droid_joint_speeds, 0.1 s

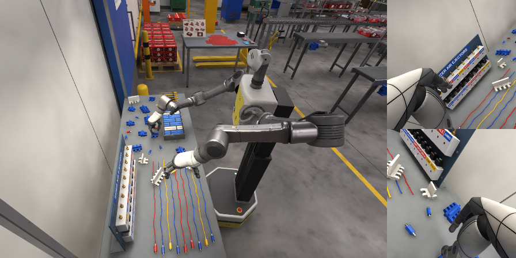R joints 45 21 -43 98 38 -75 18, 669 5 108, -1 0 -100, 73 68 0, 17, tips 15 27 134, 16 74 135, 7 47 80, -11 44 71. L joints 49 140 -54 132 114 -36 15, 405 540 403, 0 0 -100, -100 0 0, 104, tips 9 10 133, 25 -112 135, 6 -113 135, -11 -113 131. Torso joints 816. Base. Camera 363 990 1066, 2 -74 -68, -100 -8 5

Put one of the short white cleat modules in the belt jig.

[0.29, -0.51, -0.36, -0.58, -0.66, -0.02, 1.06, 0.84, 0.000, 0.000, 0.000, 0.000, 0.000, 0.000, 0.000, 0.000, 0.000, 0.000, 0.000, 0.000, -0.02, 0.00, -0.02, 0.02, -0.03, 0.04, 0.02, 0.00, 0.000, 0.000, 0.000, 0.000, 0.000, 0.000, 0.000, 0.000, 0.000, 0.000, 0.000, 0.000, 0.012, 0.000, 0.000, 0.00]
